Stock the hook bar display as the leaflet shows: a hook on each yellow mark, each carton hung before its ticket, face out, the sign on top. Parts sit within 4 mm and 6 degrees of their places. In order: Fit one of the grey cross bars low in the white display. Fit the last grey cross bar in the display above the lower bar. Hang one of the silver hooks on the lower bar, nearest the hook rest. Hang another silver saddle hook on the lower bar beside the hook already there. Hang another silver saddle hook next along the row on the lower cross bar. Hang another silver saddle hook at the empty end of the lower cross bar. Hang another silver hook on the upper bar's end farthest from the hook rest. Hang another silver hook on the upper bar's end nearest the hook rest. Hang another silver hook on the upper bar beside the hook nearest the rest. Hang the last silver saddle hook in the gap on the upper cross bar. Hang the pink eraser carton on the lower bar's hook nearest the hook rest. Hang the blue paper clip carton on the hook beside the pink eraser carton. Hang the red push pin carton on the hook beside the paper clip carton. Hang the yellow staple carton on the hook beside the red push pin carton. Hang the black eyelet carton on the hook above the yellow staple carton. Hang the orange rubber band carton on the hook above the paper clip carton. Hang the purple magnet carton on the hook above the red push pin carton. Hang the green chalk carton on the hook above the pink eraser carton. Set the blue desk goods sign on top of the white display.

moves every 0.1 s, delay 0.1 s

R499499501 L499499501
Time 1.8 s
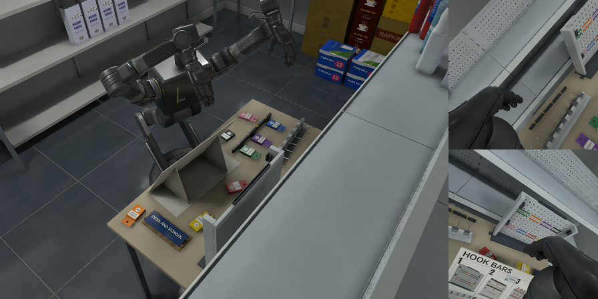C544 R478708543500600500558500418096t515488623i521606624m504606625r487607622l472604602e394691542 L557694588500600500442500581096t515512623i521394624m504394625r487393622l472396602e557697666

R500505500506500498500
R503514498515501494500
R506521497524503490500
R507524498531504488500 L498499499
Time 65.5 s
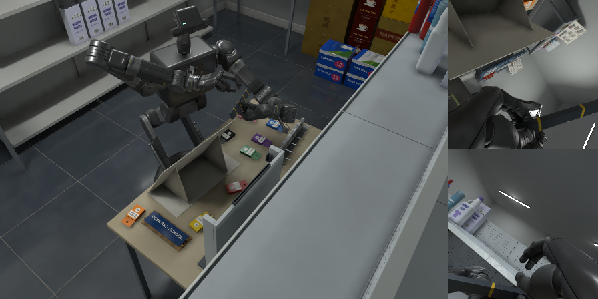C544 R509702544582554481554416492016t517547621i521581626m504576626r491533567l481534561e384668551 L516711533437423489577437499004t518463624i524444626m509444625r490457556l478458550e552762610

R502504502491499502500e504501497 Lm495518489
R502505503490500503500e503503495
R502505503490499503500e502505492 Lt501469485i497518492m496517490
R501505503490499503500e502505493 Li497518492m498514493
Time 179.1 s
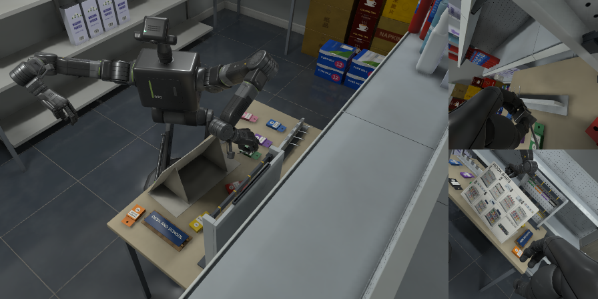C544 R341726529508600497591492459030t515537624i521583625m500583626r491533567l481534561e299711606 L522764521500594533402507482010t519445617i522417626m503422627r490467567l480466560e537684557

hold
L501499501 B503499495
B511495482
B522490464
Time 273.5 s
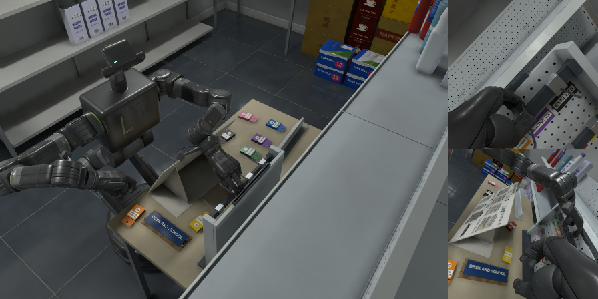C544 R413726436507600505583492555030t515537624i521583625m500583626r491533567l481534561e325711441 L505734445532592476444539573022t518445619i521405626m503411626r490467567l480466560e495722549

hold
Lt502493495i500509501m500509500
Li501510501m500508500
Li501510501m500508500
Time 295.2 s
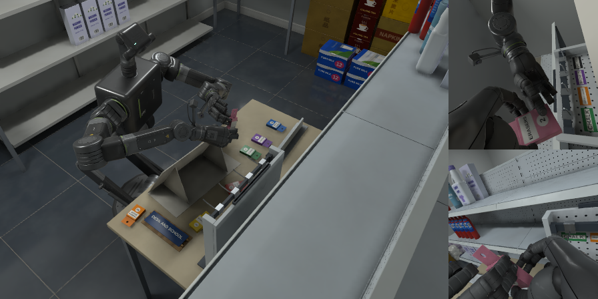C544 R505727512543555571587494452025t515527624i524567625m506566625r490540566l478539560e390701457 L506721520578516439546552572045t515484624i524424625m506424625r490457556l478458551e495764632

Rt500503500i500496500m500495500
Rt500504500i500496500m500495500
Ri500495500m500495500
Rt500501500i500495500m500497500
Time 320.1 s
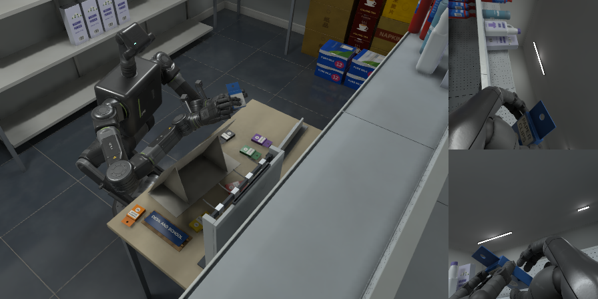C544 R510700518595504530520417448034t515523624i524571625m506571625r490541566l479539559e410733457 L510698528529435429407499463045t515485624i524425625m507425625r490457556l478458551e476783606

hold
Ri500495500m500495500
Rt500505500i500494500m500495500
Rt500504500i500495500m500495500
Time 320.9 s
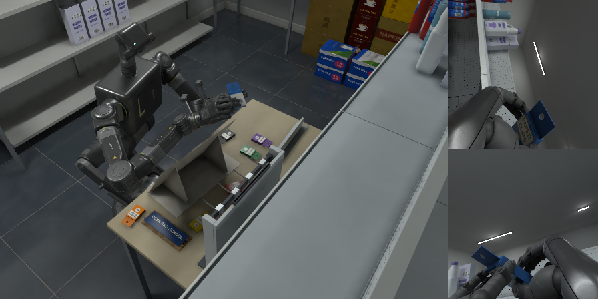C544 R510700518595504530520417448013t515531625i524559626m506560626r490541566l479539559e410733458 L510698528529435429407499463045t515485624i524425625m507425625r490457556l478458551e476783606

Rt501507498i499498499m500498499r500500499
Rt501513496i499497498m500497498r500500497l500500498
Rt501514496i499495498m500495498l501500497
Ri499494498r500500497
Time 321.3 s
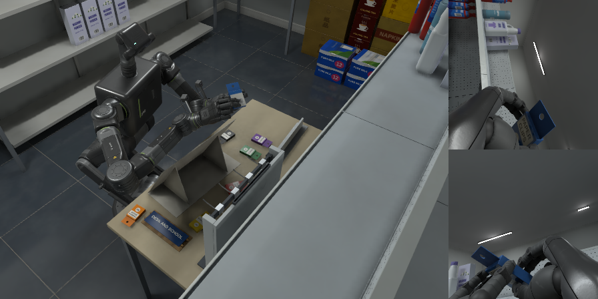C544 R510700518595504530520417448012t515532624i524559625m506559626r490541565l479539558e410733458 L510698528529435429407499463045t515485624i524425625m507425625r490457556l478458551e476783606

Rr500500497l501501498
Rl501500498
Rr500500497l500500498
hold
Rr500501497l500500498 Lt501491499i499505499m500504499
Lt500497500i500502500m500501500
Rr500501497l500501498 Lt500501500i500499500m500499500
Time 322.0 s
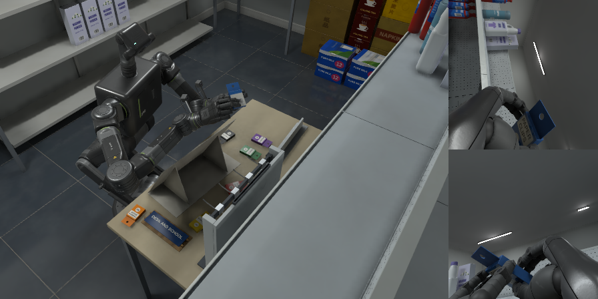C544 R510700518595504530520417448011t515532624i524559625m506559625r490541559l479540553e410733458 L510698528529435429407499463046t515485624i523425625m507425625r490457556l478458551e476783606

Lt500501500i500499500m500499500
Lt500501500i500498500m500498500
Rr500501499l500501499 Lt500502500i500498500m500497500
Lt500505500i500493500m500493500r500501501l500501501
Lt500507500i500492500m500492500r500500503l500500503
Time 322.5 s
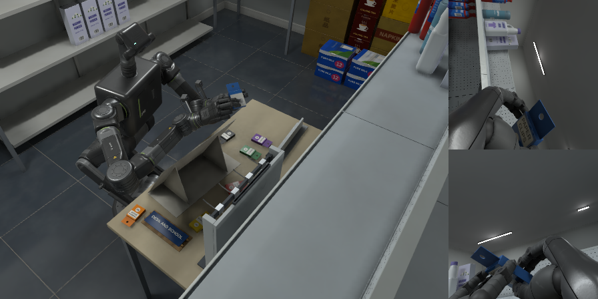C544 R510700518595504530520417448011t515533624i524559625m506559625r490542557l478541552e410733458 L510698528529435429407499463051t515488624i524422625m507421626r490457556l478458551e476783606

Lt500504500r500502506l500501504
Lr500501503l501502506
Lr500503504l501502503
Lr500501505
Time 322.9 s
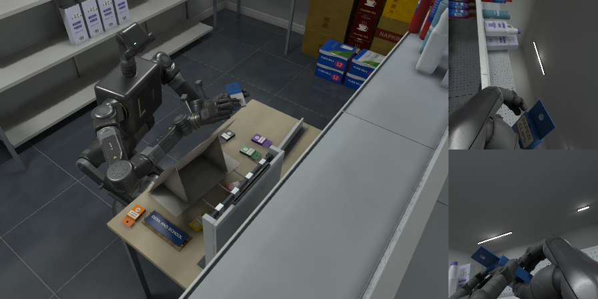C544 R510700518595504530520417448011t515533624i524559625m506559625r490542556l478541551e410733458 L510698528529435429407499463063t515493624i524415625m507414625r490459561l478460556e476783606

Ll500500502
Lr500500502
Lr500500501
hold
L497503507
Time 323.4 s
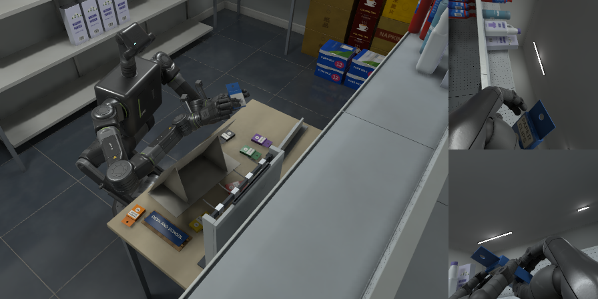C544 R510700518595504530520417448011t515533624i524559625m506559625r490542556l478541551e410733458 L510698528529435429407499463063t515493624i524415625m507414625r490460565l478460559e476783606

L494511516l501501501
L492517524501500501500
L493518528504500502500
L498513531507500503500e505508532
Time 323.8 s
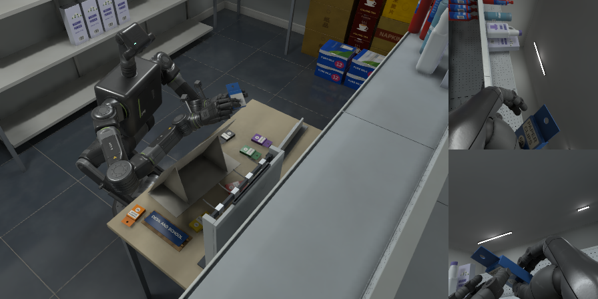C544 R510700518595504530520417448011t515533624i524559625m506559625r490542556l478541551e410733458 L509702533529436429407499463063t515493624i524415625m507414625r490460566l479461559e474787611

L504507534512500505500e514499536
L508501536515500506500e520490538
L509498537517500506500e521484539
R497501495498499502500m499494497r500501499 L509496536516501506500e522480540
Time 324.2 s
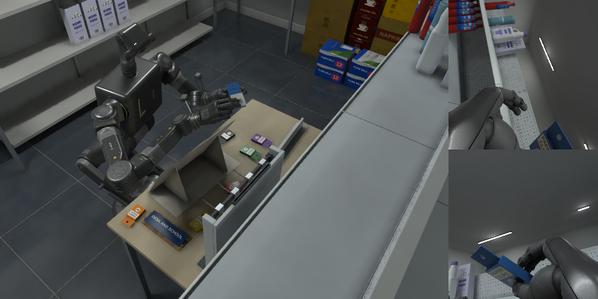C544 R510700518595504531520417448011t515533624i524559625m506559625r490542556l478541551e410733458 L510706545533449420407499463063t515493624i524415625m507414625r490460566l479461560e478788625

R495507484496497506500 L510494536515502506500e521476542
R492513474495495509500 L510492534514503506500e519473543
R491518468495493512500 L510490533513504505500
R489522466497491513500 L510488533513504505500
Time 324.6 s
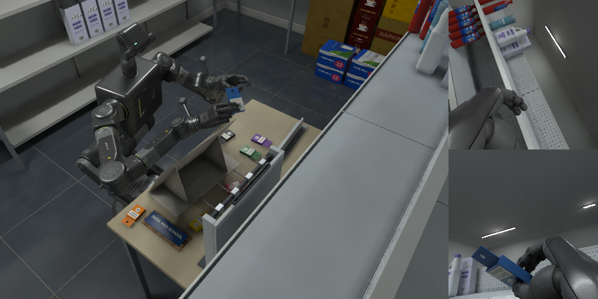C544 R509703513593512533528416453011t515532624i524559625m506559625r490543556l478541551e402732454 L514705559534469411406499465063t515493624i524415625m507414625r490460566l479461560e487779641

R488524468499491514500 L510487534511505505500
R487527470501490514500 L509485534510505506500e505469544
R486530470502490514500 L508485534509506506500e501469544
R484535471505490514500 L506485534508506505500e497472542
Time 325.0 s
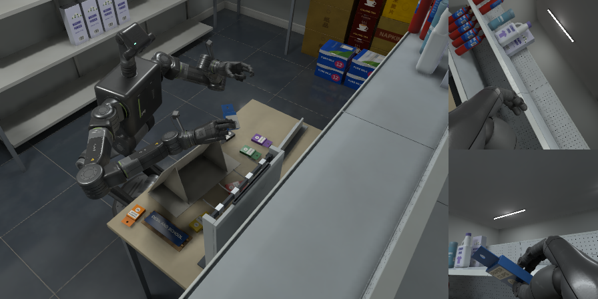C544 R504714500585529544548423459011t515532624i524559625m506559625r490543556l478541551e385731451 L518701572530486406404498470063t515493624i524415625m507414625r490460566l479461560e490768658

R483538471507490515500 L505486535507506505500e493476539
R484541473509491515500 L503485536507505506500e490476538
R484542476511492514500 L501486537507505506500
R484546479513493513500 L499488540508505506500
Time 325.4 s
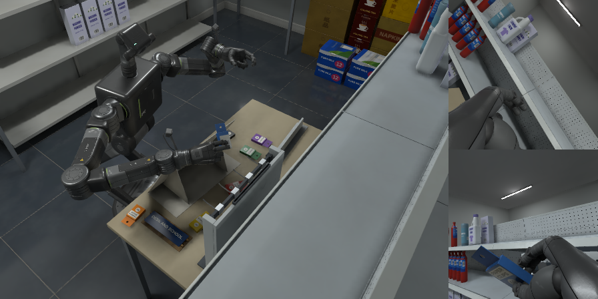C544 R498729489571540558567437460011t515532624i524559625m506559625r490543556l478541551e373732451 L520696585523498403403493477063t515493624i524415625m507414625r490460566l479461560e488757674

R485548481514494512500 L497490542509505507500
R487550482515496511500 L495491547510504507500
R489551483516498510500 L493492550511504507500
R491553484517499510500 L492494549511503507500
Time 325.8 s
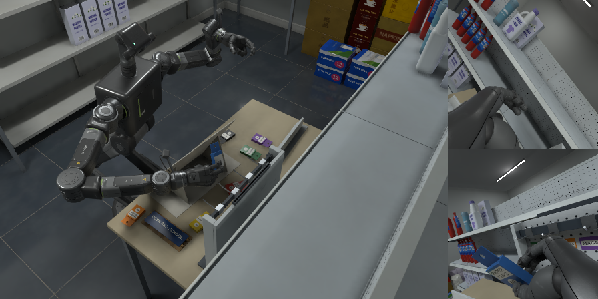C544 R492748481559538571579458456011t515532624i524559625m506559625r490543556l478541551e367737452 L519692602517511402403487482063t515493624i524415625m507414625r490460566l479461560e481749688

R494553486517501509500 L491496544510503506500
R499554487518502508500 L493498531507502504500
R504553487518504507500 L497499515504501502500
R511552486518505506500
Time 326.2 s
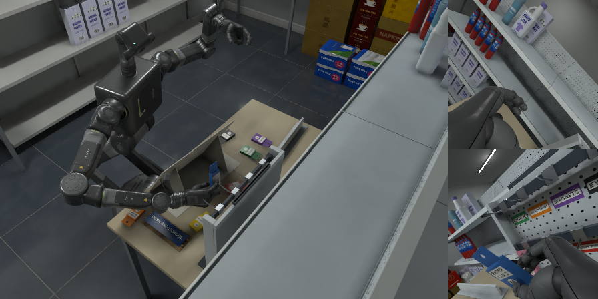C544 R489769476556527579583479448011t515532624i524559625m506559625r490543556l478541551e367745453 L516691619512525404403482484063t515493624i524415625m507414625r490460566l479461560e472743698

R517549486517506505500
R521542488516506504500
R521532490513506503500
R517519493508505502500
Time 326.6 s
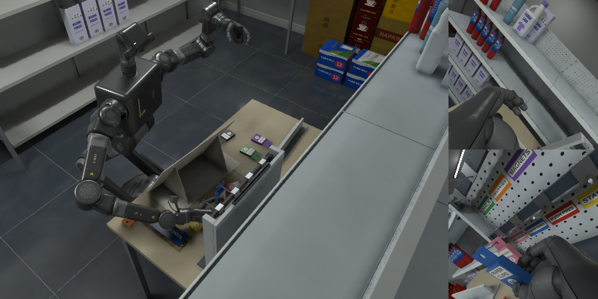C544 R495788470560512579580498440011t515532624i524559625m506559625r490543556l478541551e375757455 L516691620511527404403481483063t515493624i524415625m507414625r490460566l479461560e472743698

R508508497504503501500
R502501499
hold
hold
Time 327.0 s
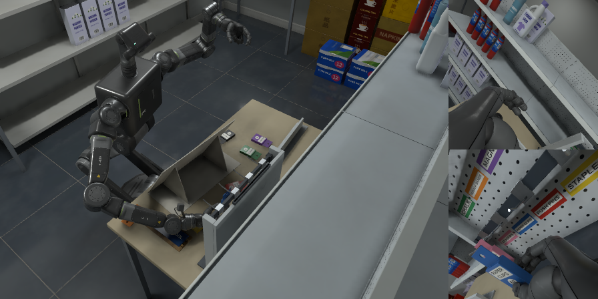C544 R499793468563507577577505437011t515532624i524559625m506559625r490543556l478541551e380761457 L516691620511527404403481483063t515493624i524415625m507414625r490460566l479461560e472743698

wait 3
R500499499 L500500500
hold
hold
L499499500
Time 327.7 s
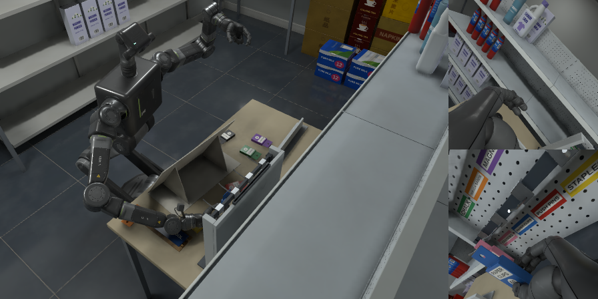C544 R500793468563507577577505437011t515532624i524559625m506559625r490543556l478541551e380761456 L516692620511527404403481483063t515493624i524415625m507414625r490460566l479461560e472743698

hold
R500498500
R505493498500499498500
R510487496500498497500
R512488494500498497500
R511493493500499498500
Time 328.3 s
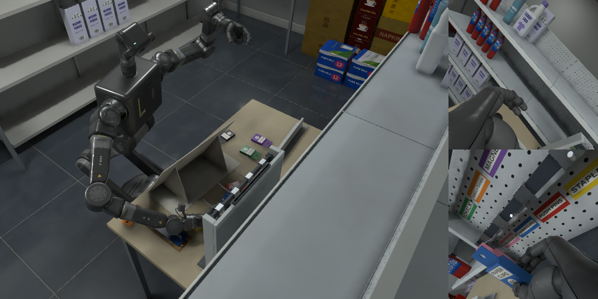C544 R501791467562506578578503438011t515532624i524559625m506559625r490543556l478541551e382761456 L516692620511527404403481483063t515493624i524415625m507414625r490460566l479461560e472743698

R510498493t500512497m500495498
R509500494
R508503493
R509504492
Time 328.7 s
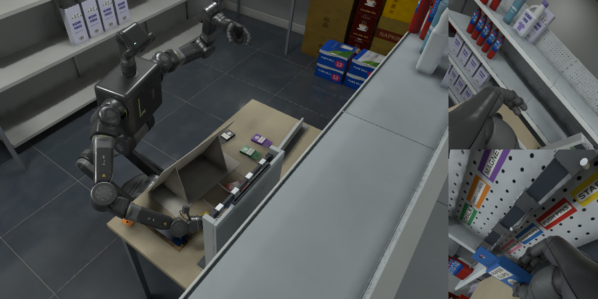C544 R506789465561505579579502438011t514533624i524559625m506559625r490543556l478541551e387761457 L516692620511527404403481483063t515493624i524415625m507414625r490460566l479461560e472743698

R511504491
R513502490
R512501491
R509503493
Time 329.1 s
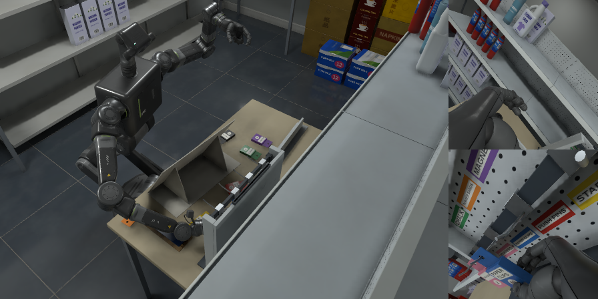C544 R510791461562505579579501438011t514533624i524559625m506559625r490543556l478541551e393762458 L516692620511527404403481483063t515493624i524415625m507414625r490460566l479461560e472743698

hold
R501500499
hold
hold
hold
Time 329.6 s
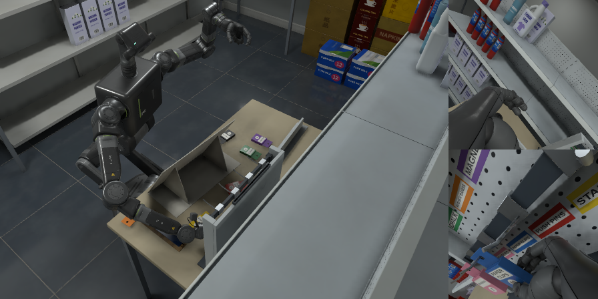C544 R513792459562505579579502438011t514533624i524558625m506559625r490543556l478541551e396762459 L516692620511527404403481483063t515493624i524415625m507414625r490460566l479461560e472743698

hold
hold
R499500499
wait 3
R499499500501500501500
hold
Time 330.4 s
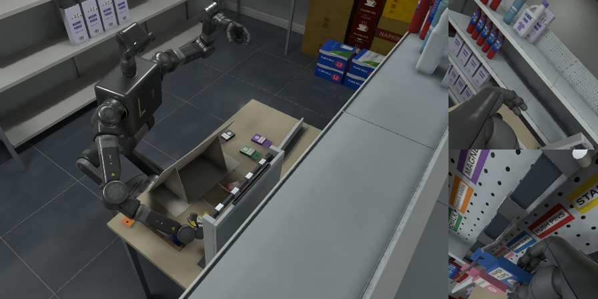C544 R513792459562505579579502438011t514533624i524558625m506559625r490543556l478541551e396762459 L516692620511527404403481483063t515493624i524415625m507414625r490460566l479461560e472743698

R499499500501500502500
R499499500501500502500t502512496
R499500500501500502500
hold
